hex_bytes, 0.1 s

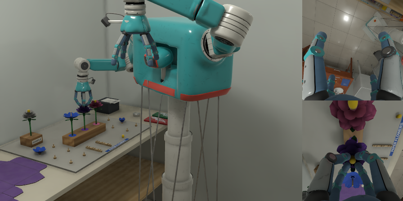R -360 592 1916, -1 100 1, 26 1 -97, 17, tips 0 -15 123, 15 0 123, 0 15 123, -15 0 123. L -44 197 1083, 0 100 0, -57 0 82, 126, tips 0 73 123, 73 0 123, 0 -73 123, -73 0 123. Base. Camera 1590, 0 29 96, 100 0 0

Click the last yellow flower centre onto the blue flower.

7F98017CD800800800DE4800800800800800800800800800800800800800800800800800800000800800800800800800800800800800800800800800800
